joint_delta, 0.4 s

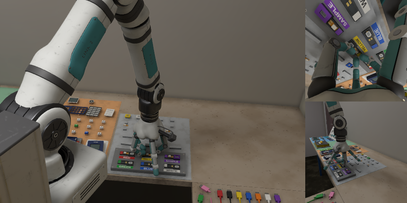R joints 7 41 119 1 21 -120, 496 -55 24, 0 0 -100, -38 93 0, 17, tips 0 -17 132, 113 -37 129, 10 14 132, -10 13 132, -110 -35 132. Torso joints 736. Base. Camera -356 -451 822, 77 35 -53, 44 -90 4

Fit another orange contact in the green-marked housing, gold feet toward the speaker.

R434520436477540582496t500501500i499500501m499499500r501499500l497499498 B500500500
